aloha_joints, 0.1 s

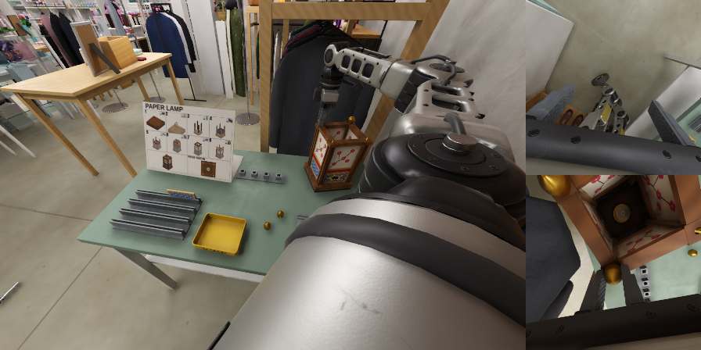R joints 85 89 -83 61 89 -92 121, 318 -671 252, 0 1 -100, -52 86 0, 24. L joints 109 105 -85 132 103 -111 81, 240 400 331, 0 0 -100, 79 -62 0, 110. Torso joints 458. Base. Head -50 45. Camera 92 -62 574, 46 -54 -71, -77 -64 0
[1.907, 1.826, -1.488, 2.304, 1.791, -1.929, 1.418, 1.00, 1.478, 1.559, -1.442, 1.070, 1.557, -1.604, 2.111, 0.22, 0.458, 0.000, 0.000, 0.000, -0.872, 0.784]

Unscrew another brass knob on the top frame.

[1.907, 1.826, -1.488, 2.304, 1.791, -1.929, 1.419, 1.00, 1.455, 1.561, -1.419, 1.076, 1.555, -1.601, 1.654, 0.01, 0.458, 0.000, 0.000, 0.000, -0.869, 0.784]
